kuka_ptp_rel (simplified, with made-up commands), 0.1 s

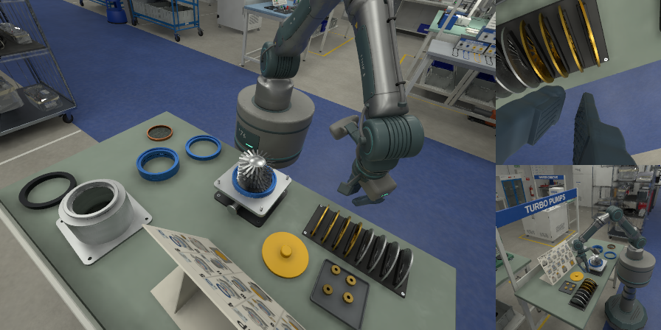R joints -60 37 93 19 64 -107, 236 500 200, -37 -5 -93, -36 -91 19, 15. Torso joints 241. Base. Camera 740 572 647, -53 -49 -69, -74 66 10

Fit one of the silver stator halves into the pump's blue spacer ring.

PTP_REL {A1 -1.74, A2 1.64, A3 -2.29, A4 -1.77, A5 -0.20, A6 -0.75}
